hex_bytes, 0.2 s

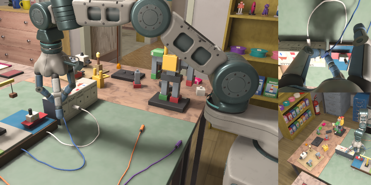R -253 353 720, -3 100 9, -94 0 -34, 7, tips 0 -13 157, 108 0 150, 0 13 157, -108 0 150. Base. Camera 460, 1 41 91, 100 -3 0

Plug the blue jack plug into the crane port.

8087FF82D800800800F9280080080C8368007E68008128117D18007E6800800800
